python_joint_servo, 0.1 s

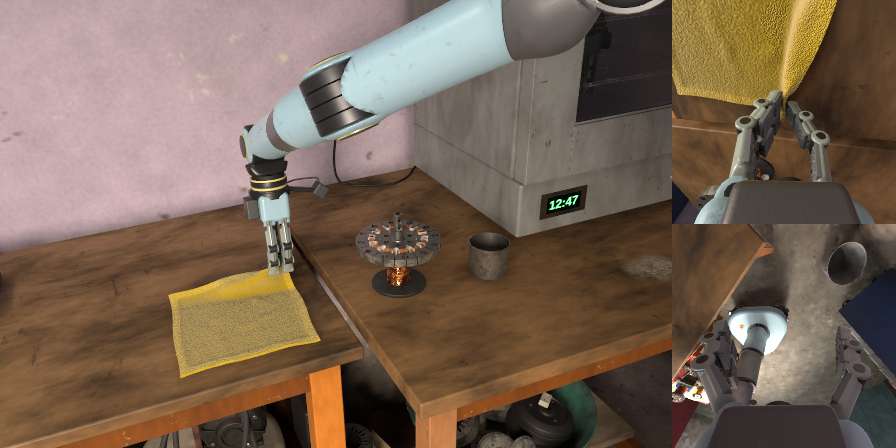R joints 29 0 86 0 -115 0, 515 -241 1060, 0 0 -100, 0 -100 0, 104. L joints -9 64 41 78 -73 85, 166 762 946, -12 -9 -99, 72 68 -15, 5. Torso joints 663. Camera -685 224 1528, 80 39 -45, 41 -91 -6
right.servo_j([0.514, -0.001, 1.498, -0.001, -2.011, 0.000])
right.gripper.move(0.104)
left.servo_j([-0.158, 1.121, 0.723, 1.355, -1.274, 1.489])
left.gripper.move(0.005)
torso.move(0.663)

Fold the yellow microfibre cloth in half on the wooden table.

right.servo_j([0.513, 0.000, 1.500, -0.001, -2.011, 0.000])
left.servo_j([-0.131, 1.131, 0.701, 1.351, -1.463, 1.467])
left.gripper.move(0.000)
